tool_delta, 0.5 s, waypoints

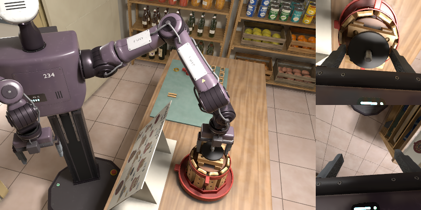R -388 759 517, 0 100 0, 96 0 27, 110. L 222 799 583, 0 100 0, 99 0 -13, 95. Base. Camera 1856, 1 70 72, 100 -2 0

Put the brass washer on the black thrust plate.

R500500500 L500500485500500500505 B500500500
